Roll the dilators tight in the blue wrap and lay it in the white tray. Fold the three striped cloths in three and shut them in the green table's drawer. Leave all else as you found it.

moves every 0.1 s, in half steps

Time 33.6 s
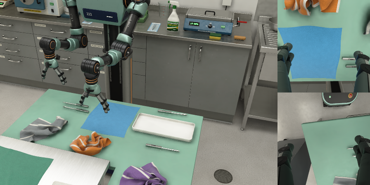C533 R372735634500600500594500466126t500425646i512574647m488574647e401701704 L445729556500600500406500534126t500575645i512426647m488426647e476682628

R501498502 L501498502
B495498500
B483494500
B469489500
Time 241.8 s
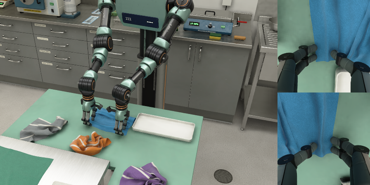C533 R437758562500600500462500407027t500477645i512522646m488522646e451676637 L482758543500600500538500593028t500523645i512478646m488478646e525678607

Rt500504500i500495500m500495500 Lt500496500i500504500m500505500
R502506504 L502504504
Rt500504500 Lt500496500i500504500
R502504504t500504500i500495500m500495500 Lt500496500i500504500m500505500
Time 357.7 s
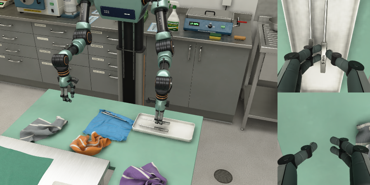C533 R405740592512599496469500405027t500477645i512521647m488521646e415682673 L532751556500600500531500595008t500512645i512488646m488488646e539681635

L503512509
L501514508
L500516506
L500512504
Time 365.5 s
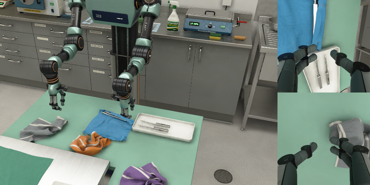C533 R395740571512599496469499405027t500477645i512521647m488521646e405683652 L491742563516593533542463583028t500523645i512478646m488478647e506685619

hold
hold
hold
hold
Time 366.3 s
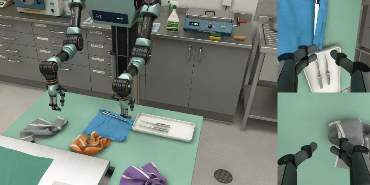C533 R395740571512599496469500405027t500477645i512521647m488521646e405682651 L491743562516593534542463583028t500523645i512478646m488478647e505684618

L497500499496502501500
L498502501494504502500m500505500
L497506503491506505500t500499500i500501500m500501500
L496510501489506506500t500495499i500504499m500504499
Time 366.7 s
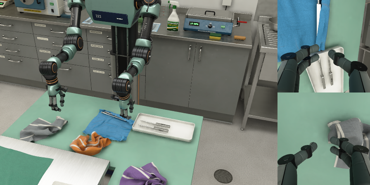C533 R395740570512599496469500405027t500477645i512521647m488521646e405682651 L490744561515595529545467583019t500518645i512482646m488483647e506686620

L498516501488508507500t500498500i500503500m500502500
L498520501488508507500t500495498i500504499m500505499
L499524503488508507500t500500501i500501501m500501501
L499526503489506506500t500496499i500503499m500503499
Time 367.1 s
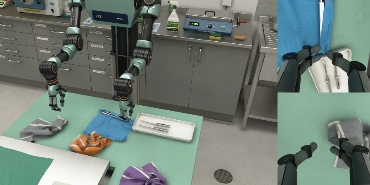C533 R395740570512599496469500405027t500477645i512521647m488521646e405682651 L490749561512597520552477583012t500515645i512485646m488486646e507689625

L500528504492504503500t500502501i500499500m500499500
L501530504496502501500i500499500m500499500
L501530504
L501522504
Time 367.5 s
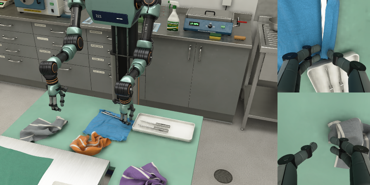C533 R395740570512599496469500405027t500477645i512521647m488521646e405682651 L490755561511598518553479582013t500516645i512485646m488486646e508691627

L501512504
hold
hold
L499498503
hold
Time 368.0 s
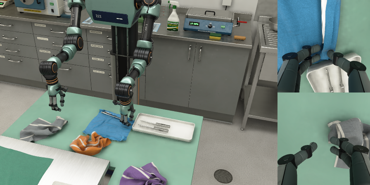C533 R395740570512599496469500405027t500477645i512521647m488521646e405682651 L490757561511598518553479582014t500516645i512485646m488486646e508691627

Lt500497500i500503500m500503500
Lt500496500i500504500m500504500
L501500504t500496500m500504500
Lt500496500i500504500m500504500
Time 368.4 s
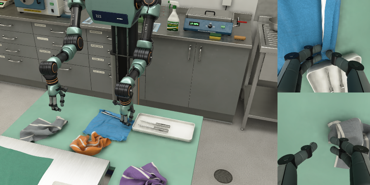C533 R395740570512599496469500405027t500477645i512521647m488521646e405682651 L490757561511598518553479582008t500513645i512488646m488489646e508691627

L502500506t500496500i500504500m500504500
Lt500496500i500504500m500504500
Lt500496500i500504500m500505500
Lt500495500i500505500m500505500
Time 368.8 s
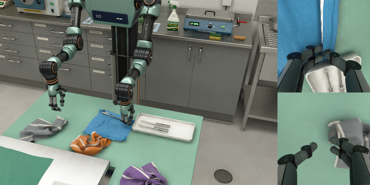C533 R395740570512599496469500405027t500477645i512521647m488521646e405682651 L490757562511598517553479582000t500508645i512492646m488494647e508691627

Lt500495500m500505500
Lt500495500i500505500m500505500
Lt500495500i500506500m500505500
Lt500497499i500504499m500502499
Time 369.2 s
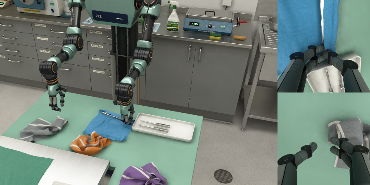C533 R395740570512599496469500405027t500477645i512521647m488521646e405682651 L490757562511598517553479582000t500506647i512494648m488497647e508691627

Lt500488494i500510495m500509496
Lt500478487i500518490m500516491
Lt500472482i500524487m500521488
hold
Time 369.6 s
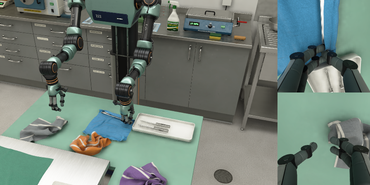C533 R395740570512599496469500405027t500477645i512521647m488521646e405682651 L490757562511598518553479582000t500503645i512494647m488502645e508691627

hold
L499498503m500517490
L499496503
L500490504500498500500
L501484508500494500500
L502478512500492500500
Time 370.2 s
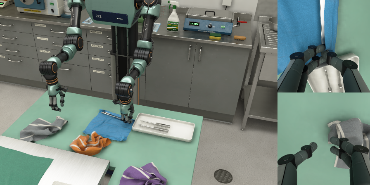C533 R395740570512599496469500405027t500477645i512521647m488521646e405682651 L490756562511598518551479583000t500503645i512494647m488502645e508691628

L505478513500492500500t500476485i500521489m500515491
L506478515498490501500t500481489i500517491m500511494
L506482521498490501500i500518492m500512494
L506484523498490501500t500480488i500518491
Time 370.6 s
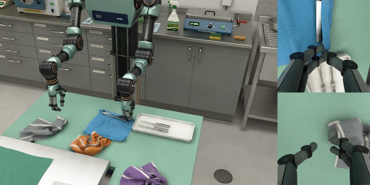C533 R395740570512599496469500405027t500477645i512521647m488521646e405682651 L491752565509598517546480587000t500503645i512494647m488502645e510694631

L506486523496492501500t500479488i500519491m500513493
L506488523496492501500
L505494519498494501500m500514492
L502496512500496500500t500478487i500520490
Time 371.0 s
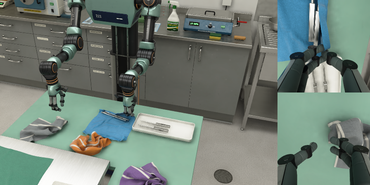C533 R395740570512599496469500405027t500477645i512521647m488521646e405682651 L492750569507598516541483590000t500503645i512494647m488502645e512696636

hold
Lt500477486m500515491
L501498502i500521489
Lt500476485
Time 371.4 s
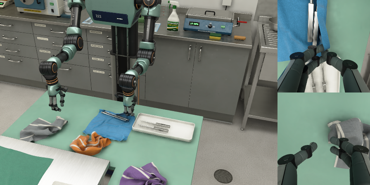C533 R395740570512599496469500405027t500477645i512521647m488521646e405682651 L492750570507598516540482590000t500503645i512494647m488502645e513696637

L501498504i500522489m500516491
L501498508498498501500t500475484i500522488
L502498512i500523488m500516490
L506502521496494501500t500474484m500516490
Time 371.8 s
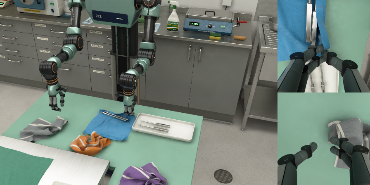C533 R395740570512599496469500405027t500477645i512521647m488521646e405682651 L493750571507599515539483591000t500503645i512494647m488502645e513697638

L509506529494492502500m500517490
L511506534492492503500
L511508536492492503500
L511512536492492503500
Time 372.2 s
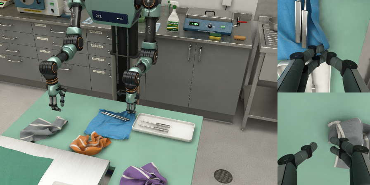C533 R395740570512599496469500405027t500477645i512521647m488521646e405682651 L495752578504599510534489593000t500503645i512494647m488503645e517700647

L511514534492494503500
L510516533492496503500
L507514530494496502500
L504510522496498501500
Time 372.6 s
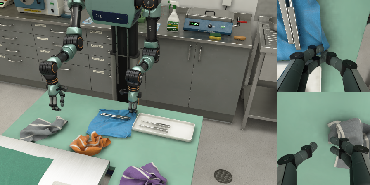C533 R395740570512599496469500405027t500477645i512521647m488521646e405682651 L497755584502600506531494595000t500503645i512494647m488502645e521702656

L503506514496498501500
L501502508
L500500504500500500500
hold
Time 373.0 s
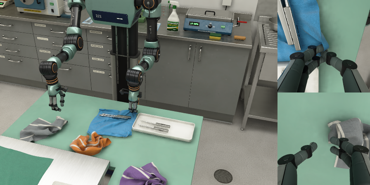C533 R395740570512599496469500405027t500477645i512521647m488521646e405682651 L497756585502600505530495595000t500503645i512494647m488502645e521702658

hold
Lt500475484m500516491
L501494502t500485490i500514492m500507495
Lt500504497i500498497m500490499
L501494502t500515500i500486499m500485501
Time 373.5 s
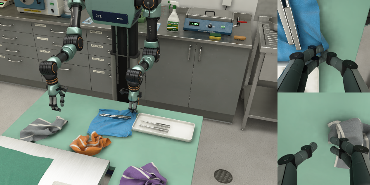C533 R395740570512599496469500405027t500477645i512521647m488521646e405682651 L497756585502600505530495595000t500503644i512494647m488500645e521702658

L501494504t500519501i500484500m500480502
L501492502t500519502i500485501m500483503
Lt500509501i500493501m500489501
Li500498500
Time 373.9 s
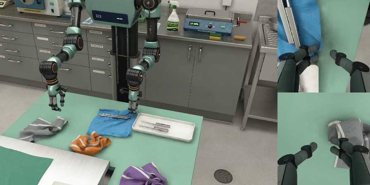C533 R395740570512599496469500405027t500477645i512521647m488521646e405682651 L497755585502600505530495595026t500523645i512479647m488481647e521702658

Lt500499500
Lt500499500
hold
hold
L500492504t500503500i500497500m500497500
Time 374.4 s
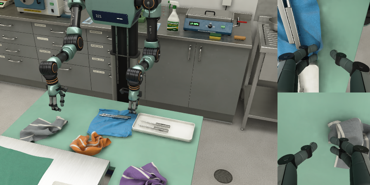C533 R395740570512599496469500405027t500477645i512521647m488521646e405682651 L497755585502600505530495595027t500522646i512479646m488479647e521702658

L500484506
L500472506
L500462504i500499500
L486460497496496501500
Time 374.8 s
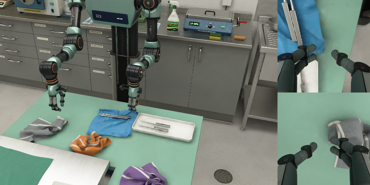C533 R395740570512599496469500405027t500477645i512521647m488521646e405682651 L497749586502600504530495595032t500525646i512476647m488476647e522702658

L471462490494492502500
L455468482494490502500
L445474473494488500500
L445486471
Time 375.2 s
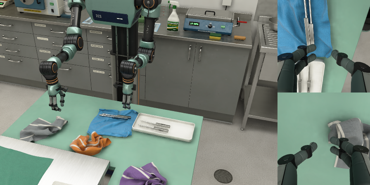C533 R395740570512599496469500405027t500477645i512521647m488521646e405682651 L489743582500600501524499597032t500525646i512476647m488476647e513701656

L449494472
L458496473498500501500
L466498476
L477498483
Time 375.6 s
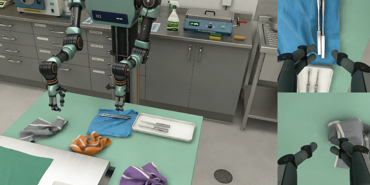C533 R395740570512599496469500405027t500477645i512521647m488521646e405682651 L478743575500600500523500597032t500525646i512476647m488476647e503699650

L486498490
L494498496
L498498501
hold
hold
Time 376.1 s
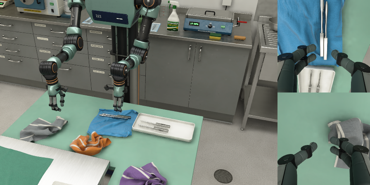C533 R395740570512599496469500405027t500477645i512521647m488521646e405682651 L477743574500600500523500597032t500525646i512476647m488476647e502698649

L501504502500498500500
L499510503t500495499i500503499m500504499
L498522501500496500500t500497500i500502500m500502500
L498532501501496502500t500494498i500504499m500505499
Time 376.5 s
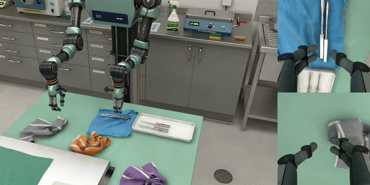C533 R395740570512599496469500405027t500477645i512521647m488521646e405682651 L477746574500600500520500598027t500522645i512478646m488478646e502698649

L499536503501496502500t500500501i500501500m500501500
L499536503
L499536503500498500500t500502501m500499501
L501534502i500500501
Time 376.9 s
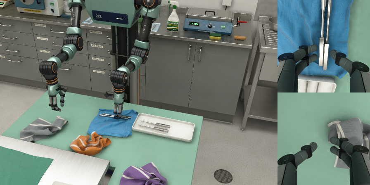C533 R395740570512599496469500405027t500477645i512521647m488521646e405682651 L476754574500600500519500598027t500522646i512479646m488479647e503699649

L501524502
L501514502
hold
L501500502
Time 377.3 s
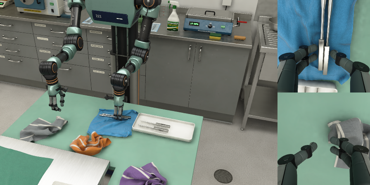C533 R395740570512599496469500405027t500477645i512521647m488521646e405682651 L477757574500600500519500598027t500522646i512479647m488479647e503699649

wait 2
Lt500495500i500506500m500506500
hold
Lt500495500i500506500m500506500
Lt500495499i500504499m500504499
Lt500485495i500511496m500512496
Lt500477490i500518493m500518493
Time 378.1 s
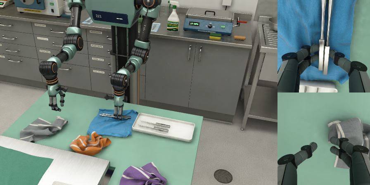C533 R395740570512599496469500405027t500477645i512521647m488521646e405682651 L477757574500600500519500598019t500519646i512483647m488483647e503699649

Lt500474488i500520492m500520492
Lt500475488i500520492
Lm500520491
hold
hold
Lm500520492
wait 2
L501492502
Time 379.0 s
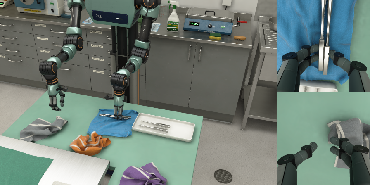C533 R395740570512599496469500405027t500477645i512521647m488521646e405682651 L477757574500600500519500598018t500518646i512483647m488483647e503699649

L501488502
L501486502
L499484503
L499484503
